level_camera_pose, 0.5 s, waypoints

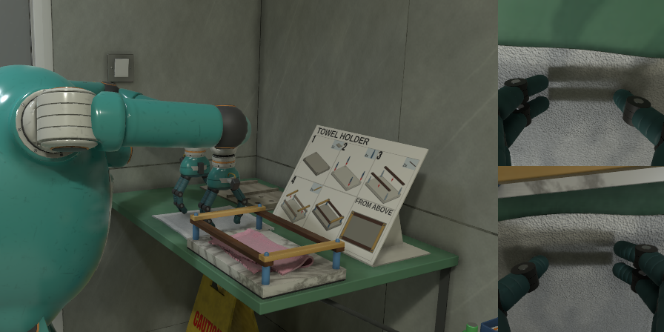R -53 472 1538, 2 100 1, -87 2 -49, 61, tips 0 -40 145, 12 39 147, -12 38 146. L -141 476 1686, 1 100 1, 86 -1 51, 61, tips 0 40 146, 12 -38 147, -12 -39 147. Base. Camera 507, 1 21 98, 100 -3 0
R487618635502600501413502451061t500500500i500500500m500500500 L465619671501600501586499551061t500500500i500500500m500500500 B500500500

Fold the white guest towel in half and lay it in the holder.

R486622635502600501413502451062 L465623671501600501586499551062
